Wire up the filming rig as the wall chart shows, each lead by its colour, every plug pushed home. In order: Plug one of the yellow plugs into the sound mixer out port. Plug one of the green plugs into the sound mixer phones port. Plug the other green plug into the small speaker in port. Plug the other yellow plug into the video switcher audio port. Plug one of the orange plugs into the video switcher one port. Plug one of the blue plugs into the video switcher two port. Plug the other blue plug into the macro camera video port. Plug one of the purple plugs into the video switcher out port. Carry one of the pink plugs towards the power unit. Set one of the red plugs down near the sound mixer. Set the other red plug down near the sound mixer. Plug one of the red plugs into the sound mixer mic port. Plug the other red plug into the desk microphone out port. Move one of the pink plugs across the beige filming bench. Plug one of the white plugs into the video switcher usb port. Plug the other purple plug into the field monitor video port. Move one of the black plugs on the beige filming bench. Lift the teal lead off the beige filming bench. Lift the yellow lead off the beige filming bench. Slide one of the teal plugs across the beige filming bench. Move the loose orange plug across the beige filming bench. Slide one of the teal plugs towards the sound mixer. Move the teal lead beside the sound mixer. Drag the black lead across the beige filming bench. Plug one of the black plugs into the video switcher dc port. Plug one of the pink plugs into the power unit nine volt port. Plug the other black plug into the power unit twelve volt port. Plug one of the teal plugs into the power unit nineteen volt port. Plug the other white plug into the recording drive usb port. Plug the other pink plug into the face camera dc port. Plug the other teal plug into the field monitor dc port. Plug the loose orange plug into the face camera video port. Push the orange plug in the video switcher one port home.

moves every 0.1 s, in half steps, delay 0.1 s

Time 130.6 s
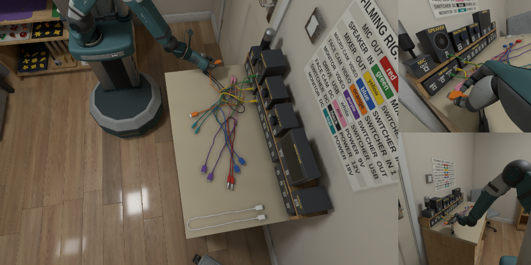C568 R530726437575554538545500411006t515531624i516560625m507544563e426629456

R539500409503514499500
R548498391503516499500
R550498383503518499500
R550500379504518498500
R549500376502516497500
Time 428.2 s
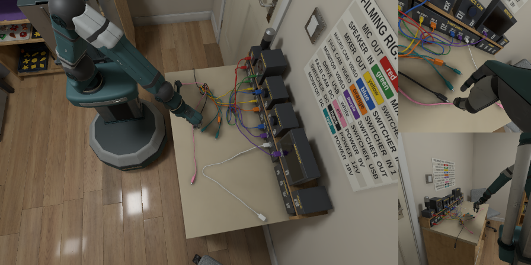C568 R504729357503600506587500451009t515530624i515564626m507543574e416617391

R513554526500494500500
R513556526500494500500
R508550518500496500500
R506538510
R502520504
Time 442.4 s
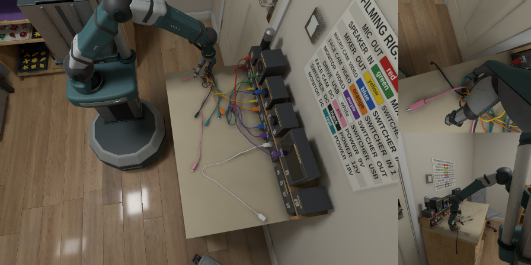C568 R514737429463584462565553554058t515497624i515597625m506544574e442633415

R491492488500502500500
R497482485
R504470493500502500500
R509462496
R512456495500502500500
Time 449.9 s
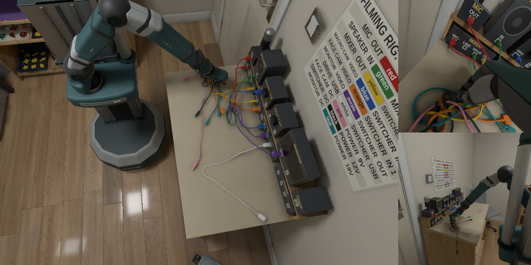C568 R535742419501599510600500493000t514543624i518551626m506544571e441630408

Rm500500497
Rt503515494m500500497
Rm500500497
R497494505503504499500m500500497
R495484513511512497500m500500497
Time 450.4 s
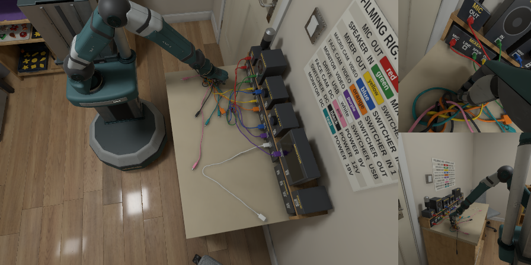C568 R535742419501599510600500493000t514543624i518551626m506544566e441630408

R492474518516518496500m500501498
R490472522519520495500
R491472523519520495500
R491474523518518497500
R490474522518518497500t503512496i501488495m500501499
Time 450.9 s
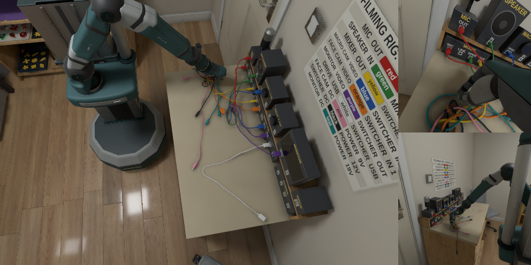C568 R533736424507597524598499479000t513543624i518551626m506545563e436627409

R490474522518518497500t502503499i500496499
R493480517515514497500i500497499m500500501
Rm500499504
Rt501503498i501497499m500498505
Rt501503499i500499500m500499505
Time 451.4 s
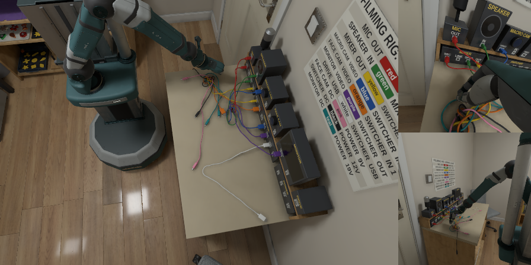C568 R531731429512593535594500466000t514541625i517551626m506545564e432624409

Rt501502499i500501500m500499505
Rt501503499i500500499m500500504
Rt501505498i500498499m500500502
Rt501503499i500501500
Rt501503499m500500501
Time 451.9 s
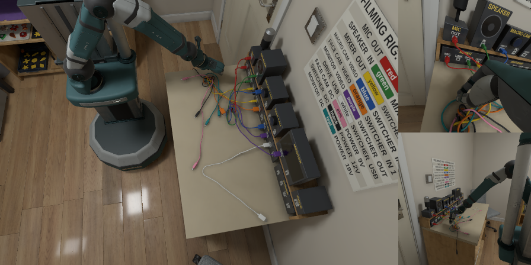C568 R531731429512593535594500466000t514539624i518550625m506544572e432624409

Rm500500502
hold
hold
hold
hold
hold
Rt501503499
hold
hold
hold
Ri500502500
Rm500500499
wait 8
R499500486487488502500t501502499i501503501
R500502472474476505500t500498499i500508501m500500501
R502506462465466508500t500491499i499514502m500500502
R500510461465464508500t500489500i499515501m500500503
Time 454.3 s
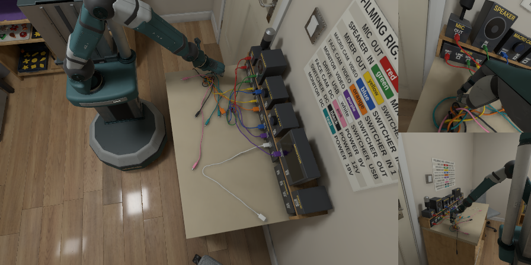C568 R531732425507597525597499477000t514538624i518552626m506544572e432624409

R499522469475474506500i497515501m500500502
R499532481486488504500t501497500i498509499
R501534491t501500500i499501498
R500526496
R499516497i499498499
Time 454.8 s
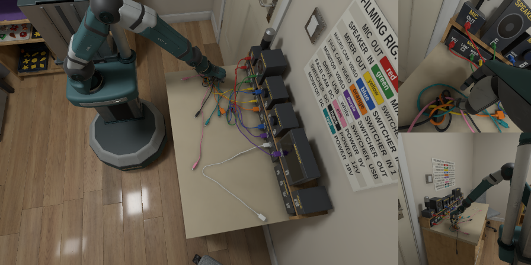C568 R531738419500599510600500493011t514529624i516566626m506544574e436627407

Rt500501501i499499500
R498500499500500500500t500501501
Rt500502501i500499500
R500500500i500499500
Rt500504500i500496500
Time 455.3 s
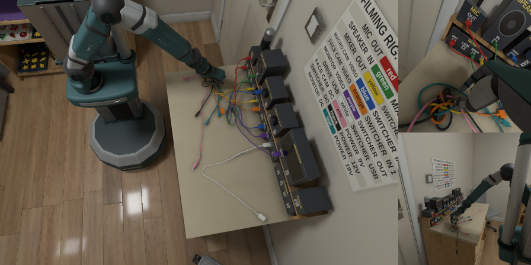C568 R531739418500599510600500493008t515531625i515564626m506544574e437627407

Rt500505500i500495500
Rt500506500i501494500
Rt500505500i501494500
Rt500505500i501494500
Rt500506500i501494500
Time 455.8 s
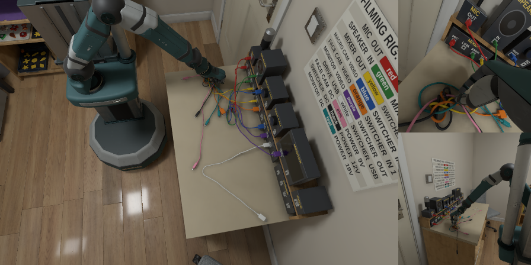C568 R531740419500599510600500493000t516537625i516557626m506544574e437628407

Rt500506499i501494499
Rt500507499i501494498
Rt499506499i500494498
hold
Rt500506499
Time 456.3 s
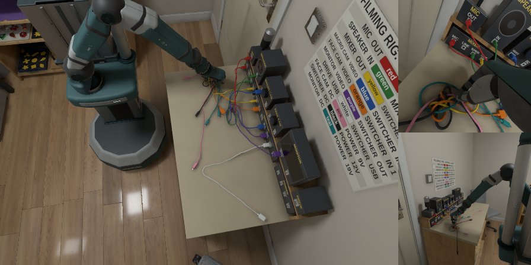C568 R531740419500599510600500493000t515541625i516553626m506544574e437628407

hold
hold
hold
Rt500509498i501495499m500500499
Rt501514496i502490497m500500497
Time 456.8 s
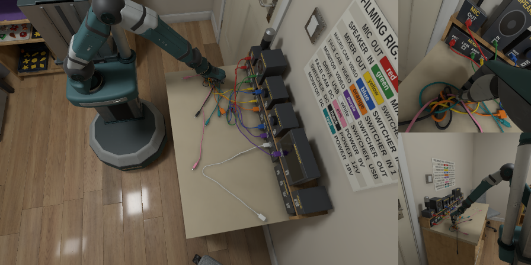C568 R531740419500599510600500493000t515542626i516553626m506544574e437628407

Rt502520493i503484494
Rt502521492i503482492m500500497
Rm500500497
Ri502481492m500500497
Rm500500497
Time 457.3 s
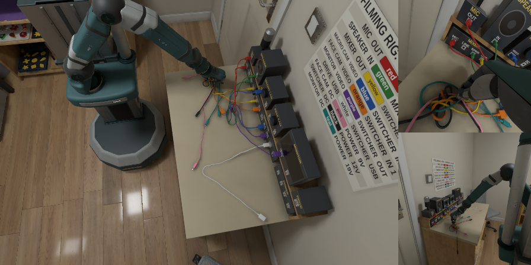C568 R531740419500599510600500493000t515545625i519554626m506544570e437628407

Rm500500497
Rm500500497
Rm500500497
Rm500500497
Rm500500497
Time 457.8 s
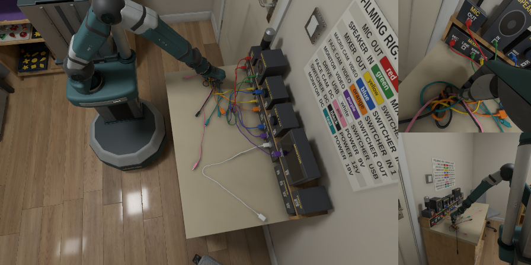C568 R531740419500599510600500493000t515545625i516554626m506544566e437628407

Rm500501498
Rm500501498
hold
hold
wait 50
R503476495
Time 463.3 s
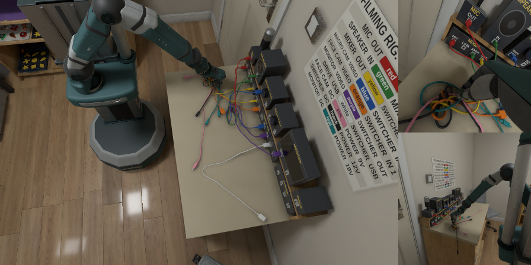C568 R531740419500599510600500493000t515545625i516554626m506545563e437628407

R507454488500502500500t502514495i503485494m500499501
R512452468500506500500t501501498i500496497m500499505
R515470451500510500500t501489500i499507499m500499506
R515486442500512500500t500486500i498510500m500499509
R513496445500510500500t500488500i499508500
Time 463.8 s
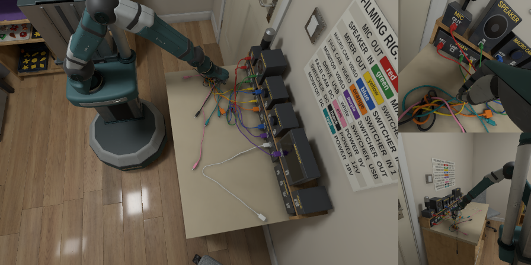C568 R534731411501599510599500488000t515540625i516556625m506544568e434625405

R509498466500506500500m500500505
R504500486
hold
R499500497
hold
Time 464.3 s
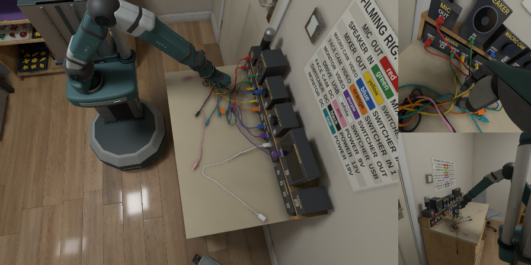C568 R535731406501599510599500484008t515531625i516563625m506544574e435626403

hold
R504504521499496502500t501504499i500499500
R511508541500492504500t501508498i501495499m500500498
R513512554500490504500t500503500i500499500m500499500
R512516555499488506500t500504499i500497499m500500499
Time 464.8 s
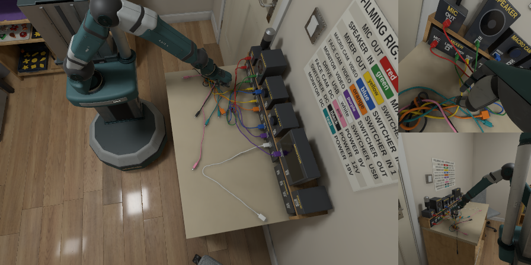C568 R537732411499599510599502488002t516535623i516560625m506544573e436627404

R507524551500490504500t499497501i499502501m500500501
R501534542500492504500t500497501
R495536525i500501501
R491532511500498500500t500498500
R492528502
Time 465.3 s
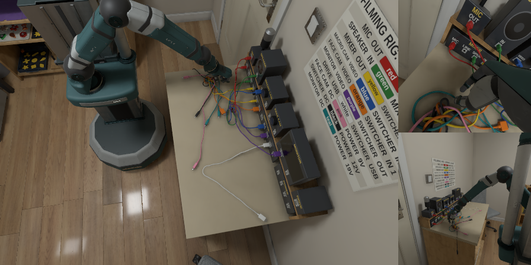C568 R537740420495599509600506495005t515533625i516562626m507544574e441631408

R495522501
R497512501
hold
hold
hold
